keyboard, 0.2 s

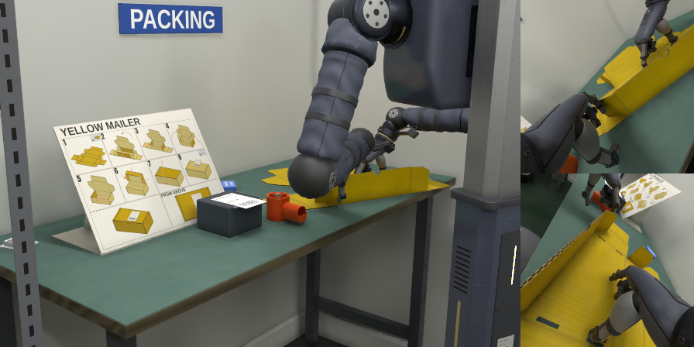R 333 474 1835, -1 100 1, -90 0 -43, 69, tips 15 -10 123, 15 105 124, 6 43 74, -10 40 67, -22 39 59. L 195 437 1606, -9 97 23, 38 25 -89, 41, tips 15 -8 117, 15 -84 118, 6 -43 74, -10 -40 67, -22 -39 60. Base. Camera 486, 0 23 97, 100 0 0

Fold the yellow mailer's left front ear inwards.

R> x15 L> d9 r6 w21
